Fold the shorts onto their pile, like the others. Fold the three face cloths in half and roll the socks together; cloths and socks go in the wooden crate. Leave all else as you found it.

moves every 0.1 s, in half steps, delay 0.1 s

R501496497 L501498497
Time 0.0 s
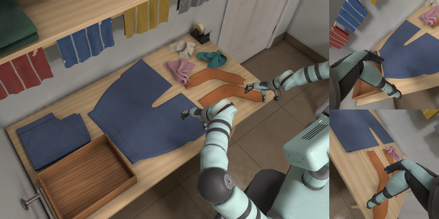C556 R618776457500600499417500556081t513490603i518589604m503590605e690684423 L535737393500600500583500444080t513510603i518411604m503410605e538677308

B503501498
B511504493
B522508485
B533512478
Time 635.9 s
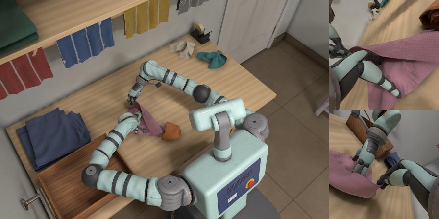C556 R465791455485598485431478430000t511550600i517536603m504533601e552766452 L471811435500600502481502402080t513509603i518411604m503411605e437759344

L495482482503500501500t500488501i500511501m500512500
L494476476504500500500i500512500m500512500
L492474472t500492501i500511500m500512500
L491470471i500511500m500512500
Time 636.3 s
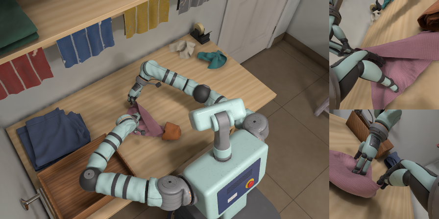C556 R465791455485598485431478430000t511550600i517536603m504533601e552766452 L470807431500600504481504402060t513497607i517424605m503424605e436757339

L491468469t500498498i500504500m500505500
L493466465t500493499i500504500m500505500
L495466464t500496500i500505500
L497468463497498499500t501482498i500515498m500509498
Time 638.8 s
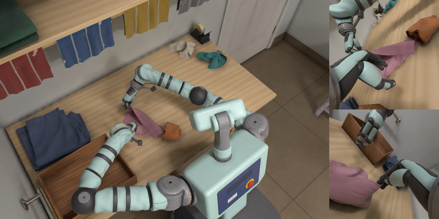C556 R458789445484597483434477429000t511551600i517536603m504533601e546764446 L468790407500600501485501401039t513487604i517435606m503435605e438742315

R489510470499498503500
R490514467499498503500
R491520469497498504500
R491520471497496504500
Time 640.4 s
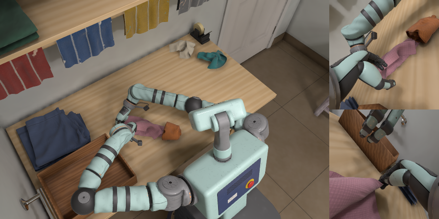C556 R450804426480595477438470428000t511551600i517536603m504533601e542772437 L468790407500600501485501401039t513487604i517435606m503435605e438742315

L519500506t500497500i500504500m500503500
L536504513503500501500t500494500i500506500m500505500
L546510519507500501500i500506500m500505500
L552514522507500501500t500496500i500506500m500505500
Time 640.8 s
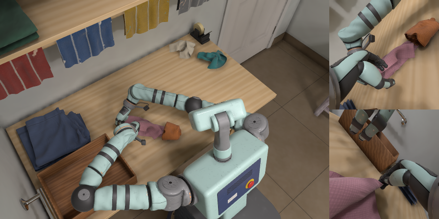C556 R450804426480595477438470428000t511551600i517536603m504533601e542772437 L473791409500600502485502401032t513483604i517439606m503438605e437743318

L555520523506500499500t500496500m500505500
L556524525508500498500m500504500
L557528527511500499500t500496500
L554532526511500499500t500495499i500505498m500502499
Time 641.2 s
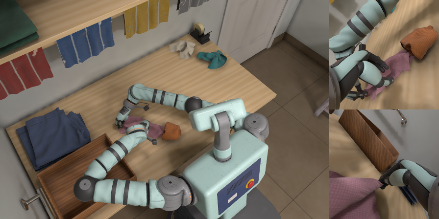C556 R450804426480595477438470428000t511551600i517536603m504533601e541772437 L484796415501600508485508401023t513479604i517444606m503444605e436748328

L548534522511500499500t500499500i500501500m500501500
L539538518511500499500i500499500
L523538510509500500500
L510534502
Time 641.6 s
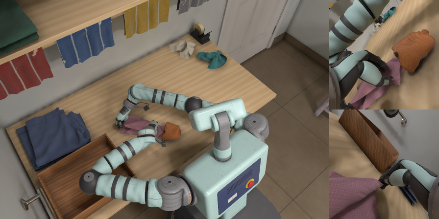C556 R450804426480595477438470428000t511551600i517536603m504533601e541772437 L493805420502599516485516402019t513477604i517445605m503445605e436759338

L504518498502500499500
hold
hold
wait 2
L502500499
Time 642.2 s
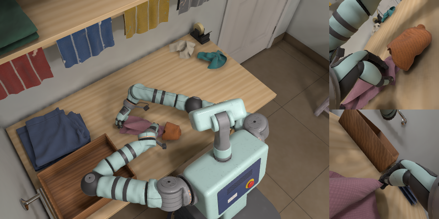C556 R450804426480595477438470428000t511551600i517536603m504533601e542772437 L494809420502599517485517403020t513477604i517444605m503445605e437764338

L502502499
hold
hold
hold
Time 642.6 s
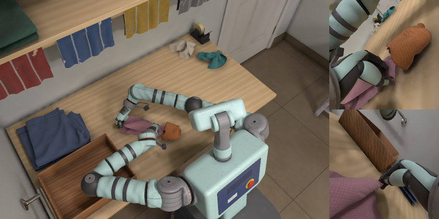C556 R450804426480595477438470428000t511551600i517536603m504533601e541772437 L494809420502599517485517403020t513477604i517444605m503445605e437764337

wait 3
L507496496
L510496493
L511498492
L512498494
L511496494
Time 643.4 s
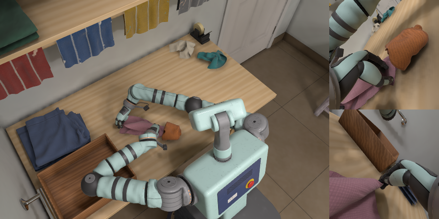C556 R450804426480595477438470428000t511551600i517536603m504533601e541772437 L495809419502599517485517403020t513477604i517444605m503445605e437765337

L510496493
L510498493
L511498492
L511496492
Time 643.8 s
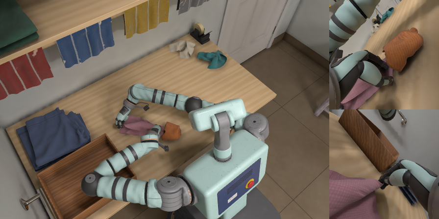C556 R450804426480595477438470428000t511551600i517536603m504533601e541772437 L497809417502599517485517403020t513477604i517444605m503445605e437765338

L511496494
L511498494
L510498493
hold
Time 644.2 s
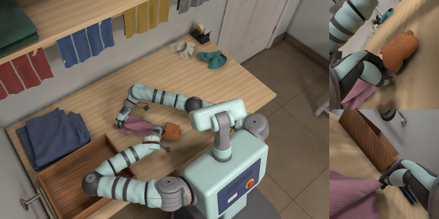C556 R450804426480595477438470428000t511551600i517536603m504533601e541772437 L498809416502599517485517403020t513477604i517444605m503445605e437766338

hold
L504496500
hold
hold
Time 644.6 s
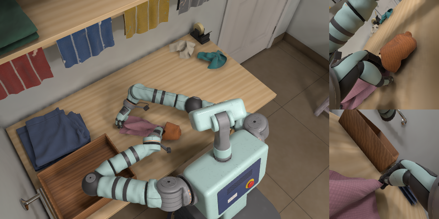C556 R450804426480595477438470428000t511551600i517536603m504533601e541772437 L499809415502599517485517403020t513477604i517444605m503445605e437766338

R502498495499500503500 L502500499
R498500488497500504500
R498502483496500505500 L502500499500502500500
R498502483494500505500
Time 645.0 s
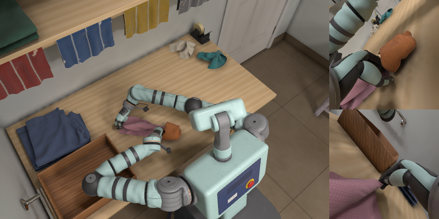C556 R449805425479595476438468428000t511551600i517536603m504533601e541772437 L499810415503599517485517403020t513477604i517444605m503445605e437766338

R497506486 L504500500
R496508488496500502500
R498508488496500505500
R500508491
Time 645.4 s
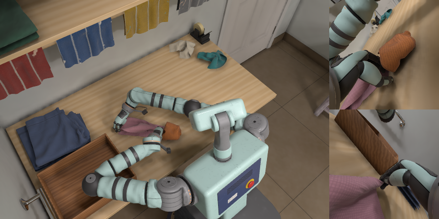C556 R447807422476593472439464429000t511551600i517536603m504533601e540773434 L499810415503599517484517403020t512477604i517444605m503445605e437766338

R502504495 Lt500500501
hold
hold
hold
Rt507522486i497484490m501495497 Lt501500500
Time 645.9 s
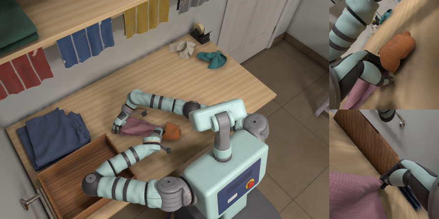C556 R446808421475593472440463429000t511551600i517536603m504533601e539773432 L499810415503599517484517403020t512477605i517444605m503445605e437766338

Rt505511493i499492495m500502500
Rt503488502i501508502m499510502
Rt503477504i501521503m499523504
Rt502470505i501519503m499519505
Rt503466505i500521502m499518505
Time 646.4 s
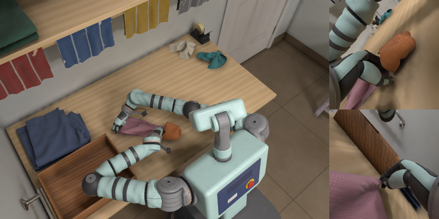C556 R446808421475593472440463429000t512549598i518538602m504536598e539773432 L499810415503599517484517403020t512477605i517444605m503445605e437766338

Rt503460507i500527504m499517507 Lt501501499
Rt503455507i500532505
Rt504452508i500537506m499517509
Rt505449508i500541505 Lt501500500
